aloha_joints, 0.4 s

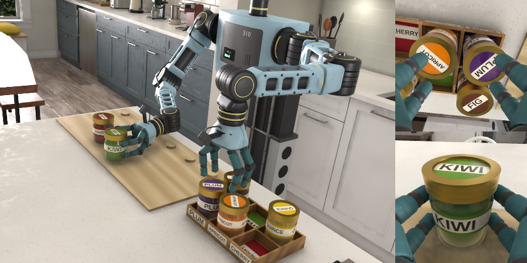R joints 30 16 -69 89 132 53 -2, 580 14 52, 97 17 -16, 17 -98 0, 58, tips 19 -37 131, 19 38 131, -19 38 131, -19 -37 131. L joints 90 63 -90 75 -90 90 -70, 526 436 140, 1 0 -100, 14 -99 0, 70, tips 18 44 131, 19 -43 131, -19 -43 131, -19 43 131. Torso joints 793. Base. Camera 1081 1021 576, -58 -72 -38, -80 59 9
[1.577, 1.102, -1.577, 1.310, -1.575, 1.563, -1.222, 0.63, 0.018, 0.044, 0.131, 0.019, -0.043, 0.131, -0.019, -0.043, 0.131, -0.019, 0.043, 0.131, 0.524, 0.286, -1.209, 1.549, 2.306, 0.926, -0.030, 0.52, 0.019, -0.037, 0.131, 0.019, 0.038, 0.131, -0.019, 0.038, 0.131, -0.019, -0.037, 0.131, 0.793, 0.000, 0.000, 0.000]

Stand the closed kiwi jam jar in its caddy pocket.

[1.594, 0.886, -1.592, 1.410, -1.559, 1.569, -0.440, 0.63, 0.018, 0.043, 0.131, 0.019, -0.044, 0.131, -0.019, -0.043, 0.131, -0.019, 0.043, 0.131, 0.522, 0.286, -1.207, 1.550, 2.305, 0.925, -0.031, 0.39, 0.019, -0.014, 0.126, 0.019, 0.003, 0.122, -0.019, 0.003, 0.122, -0.019, -0.004, 0.122, 0.793, 0.000, 0.000, 0.000]
